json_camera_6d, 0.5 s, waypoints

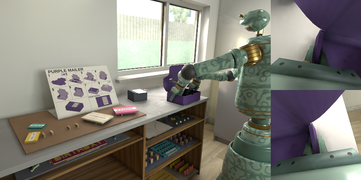R 463 35 1617, -34 75 57, 75 -15 65, 18. L 292 74 1462, -32 75 57, 75 -16 64, 18. Base. Camera 440, 1 -97 -23
{"right": {"position": [0.463, 0.035, 1.617], "rotation": [-0.570, -0.641, 0.514, 0.749, -0.149, 0.646], "gripper": 0.018}, "left": {"position": [0.292, 0.074, 1.462], "rotation": [-0.573, -0.637, 0.515, 0.752, -0.160, 0.639], "gripper": 0.018}, "base": [0.000, 0.000, 0.000]}

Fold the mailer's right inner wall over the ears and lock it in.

{"right": {"position": [0.462, 0.034, 1.616], "rotation": [-0.571, -0.649, 0.502, 0.743, -0.149, 0.652], "gripper": 0.018}, "left": {"position": [0.293, 0.095, 1.466], "rotation": [-0.556, -0.674, 0.485, 0.749, -0.154, 0.644], "gripper": 0.018}, "base": [0.000, 0.000, 0.000]}
